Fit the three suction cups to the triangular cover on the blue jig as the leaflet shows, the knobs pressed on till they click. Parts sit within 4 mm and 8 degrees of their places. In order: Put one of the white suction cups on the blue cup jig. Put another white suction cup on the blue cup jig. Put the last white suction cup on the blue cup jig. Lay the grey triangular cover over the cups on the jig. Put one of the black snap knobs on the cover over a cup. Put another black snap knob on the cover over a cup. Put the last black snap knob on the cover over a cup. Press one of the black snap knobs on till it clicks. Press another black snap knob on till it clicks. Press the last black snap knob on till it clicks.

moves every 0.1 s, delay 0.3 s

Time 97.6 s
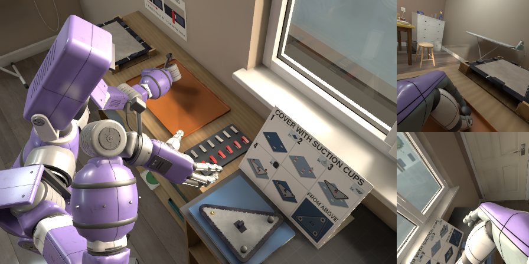C549 R495654368545559567569525432096t515488623i521606624m504606625r487607622e451670298 L431792592488567573599500516010t516471625i515437626m506456574r490459566e423744500

Lt500495499i500503499m500500497r500500497
Lm500500497r500500497
Lm500500497
Li501504499m500500497r500499498
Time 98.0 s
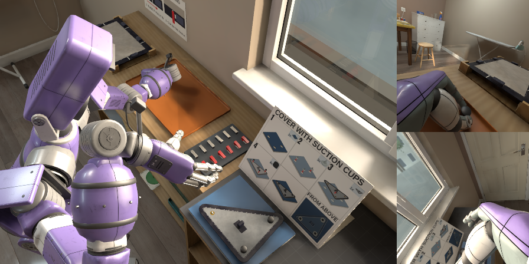C549 R495654368545559567569525432096t515488623i521606624m504606625r487607622e451670298 L431792592488567573599500516009t516471624i515438625m506456572r490459564e423744500

L500499500
L501491500
L503481498500501500500
L510472492500504500500
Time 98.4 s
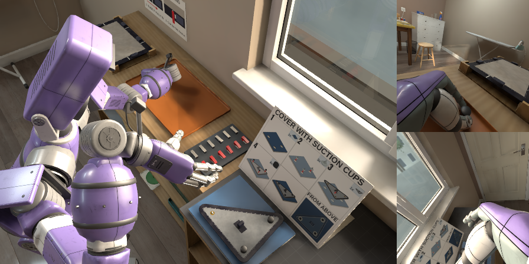C549 R495654368545559567569525432096t515488623i521606624m504606625r487607622e451670298 L431792592488567573599500516009t516471624i515438625m507456569r490459561e423744500

L518469483500509500500
L527471474500514500500t501494499i501506498m500500499r500500499
L533477468500517500500t501493499i501507498m500500498r500499498
L535485464501519500500t501492498i501508498m500500497e485518477
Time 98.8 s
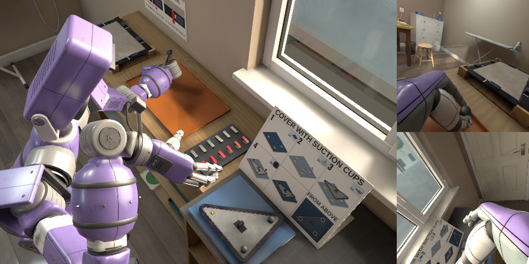C549 R495654368545559567569525432096t515488623i521606624m504606625r487607622e451670299 L433785590490567574599500513009t515471624i516438625m507456568r490459560e421747498

L535492462501520500500t501490498m500500497r500499498
L532497461500521500500t501489497i501509497m500500497r500499498
L531499461500521500500i501510497
L529500461500520500500m500499499
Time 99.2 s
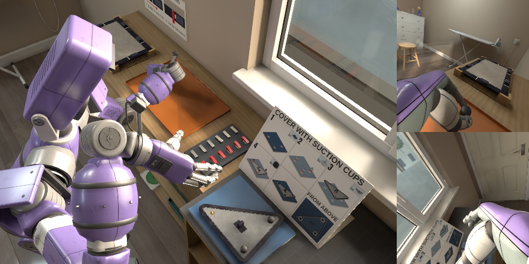C549 R495654368545559567569525432096t515488623i521606624m504606625r487607622e451670298 L446774578507567574600500490009t515471624i516438625m507456566r490458558e416755489

L528501460500520500500t501491498i501508498r500500499e483509483
L526501460500520500500t501493498i501507498e481507486
L524500460500520500500t501494498i501506498
L523500459500521500500t501493498i501508498
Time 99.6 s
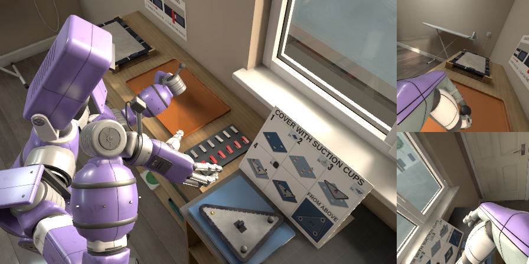C549 R495654368545559567569525432096t515488623i521606624m504606625r487607622e451670298 L460773562528567569592500462008t516470624i516438625m507455563r490457557e410760479

L521501459500521500500t501494498i500506498
L519501459499520500500t501492498i501507498e481503491
L518500459499520499500t501493498i501506498e482502494
L518500457500520499500t501495499i501505499r500500501e482501495
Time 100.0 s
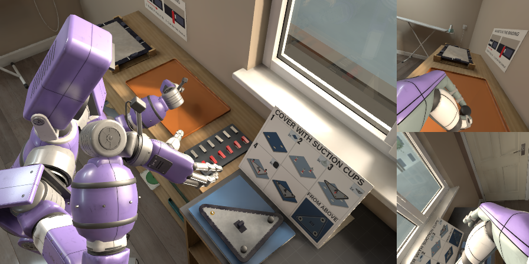C549 R495654368545559567569525432096t515488623i521606624m504606625r487607622e450670298 L472773544547567558577500436009t516470624i516438625m507455563r490457556e402763473

L516500458500520500500t501494499i501506499m500501501e483500495
L515500456500520500500t501495499i500505499e483499497
L514500456500521500500t501493499i501507498
L513500457500520500500t501495499i501505498m500500501r500501501
